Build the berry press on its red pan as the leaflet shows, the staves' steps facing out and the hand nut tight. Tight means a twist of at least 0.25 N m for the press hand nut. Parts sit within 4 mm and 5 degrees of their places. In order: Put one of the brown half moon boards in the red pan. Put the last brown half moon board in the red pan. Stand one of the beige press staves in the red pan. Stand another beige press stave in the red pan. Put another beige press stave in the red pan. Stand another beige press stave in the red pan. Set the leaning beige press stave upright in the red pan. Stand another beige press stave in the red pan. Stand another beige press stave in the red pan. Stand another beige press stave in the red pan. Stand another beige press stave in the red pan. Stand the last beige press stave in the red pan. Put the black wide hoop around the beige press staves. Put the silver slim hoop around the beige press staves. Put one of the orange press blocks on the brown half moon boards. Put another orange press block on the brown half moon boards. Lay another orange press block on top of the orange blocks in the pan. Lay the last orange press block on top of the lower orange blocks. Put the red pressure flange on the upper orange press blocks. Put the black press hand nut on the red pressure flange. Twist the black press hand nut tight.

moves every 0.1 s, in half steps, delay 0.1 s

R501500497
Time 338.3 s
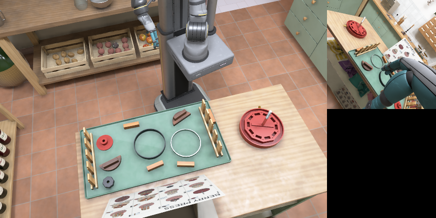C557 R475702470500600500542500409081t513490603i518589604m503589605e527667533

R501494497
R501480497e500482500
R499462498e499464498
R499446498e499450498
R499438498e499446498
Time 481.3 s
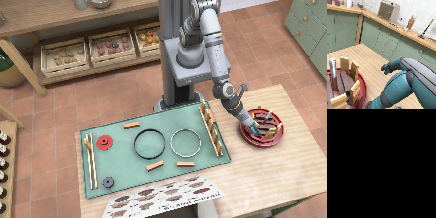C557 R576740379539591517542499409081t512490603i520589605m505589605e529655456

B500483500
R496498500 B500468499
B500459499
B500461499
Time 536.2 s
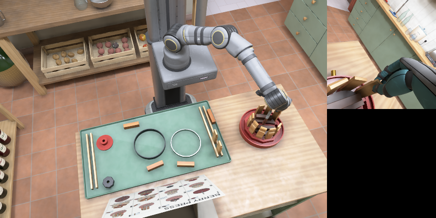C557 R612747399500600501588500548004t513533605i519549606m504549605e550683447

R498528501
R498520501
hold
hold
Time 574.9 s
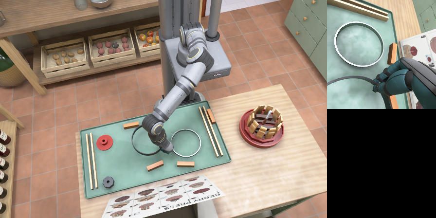C557 R483763365466591523575541448000t512534605i520544606m505545605e525691424

R544446503500512500500
R570438503500520500500
R596440506500528500500e573456534
R612444507499534498500e581458539
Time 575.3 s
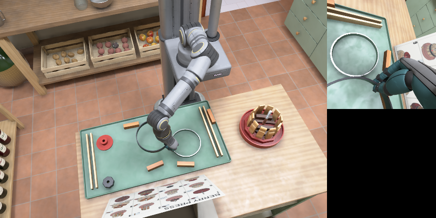C557 R490755366468592525571540443000t512534605i520544606m505545605e529686427

R622452507499538498500e584464545
R629458506499538498500e581468550
R631464508499540498500m500495498e578474554
R633468507499540498500e576480554
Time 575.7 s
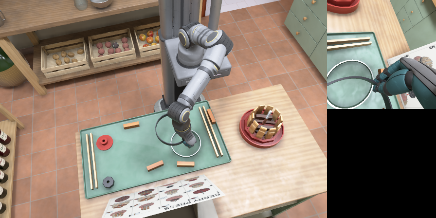C557 R510748367475592530558539429000t512534605i520544606m505545605e542679434

R634470509499540498500e573486556
R636470508499540498500e568492555
R636470508500540500500e564498555
R636468508500540500500e561504554
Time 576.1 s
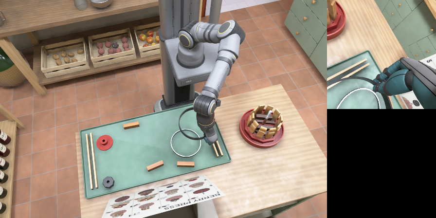C557 R533743368483593533541537417000t512534605i520544606m505545605e554676443

R636470508497540499500e558510551
R636470508497540499500e554514546
R634470509497540499500e548520542
R633470507499540498500e541524536
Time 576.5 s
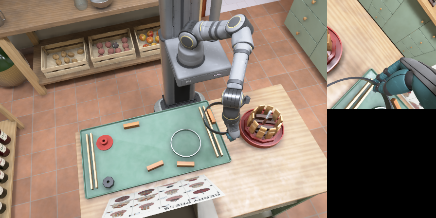C557 R556738369491593535521536409000t512534605i520544606m505545605e564677452

R631474508499540498500e539530528
R630480508500540500500e534536521
R625486508498538501500e528536513
R619496508498536501500e524540506
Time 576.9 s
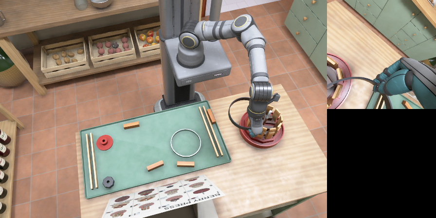C557 R578734371499594535500535406000t512534605i520544606m505545605e571682457

R604516507499532498500e519540499
R582538507499526498500e518542497
R551550504
R524550501500508500500
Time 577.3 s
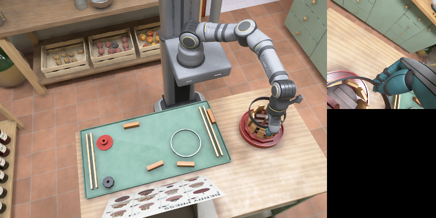C557 R595738372505594533484534407000t512534605i520544606m505545605e575688457

R506534500
R500518500
hold
R497500499501500497500
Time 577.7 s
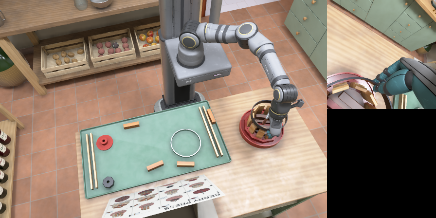C557 R597743372506594533482533407000t512534605i520544606m505546605e576692457

hold
hold
R496498500502502499500
R496500500504506500500
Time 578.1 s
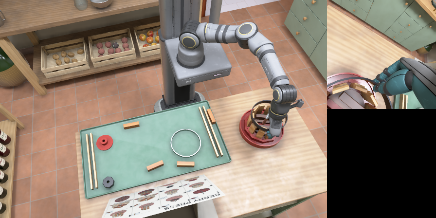C557 R597744372507594533482534407000t512534605i520544606m505546605e576692457

R494504500505508502500
R494508500
R496516500504504500500
R496522501
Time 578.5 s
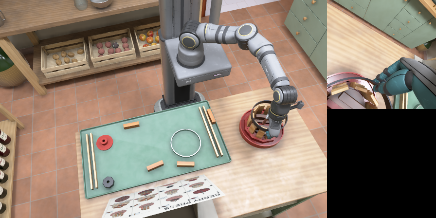C557 R596745372507594534479535409000t512534605i520544606m505546605e576693456

R498526501502502499500
R499524503
R500518506
R498514507
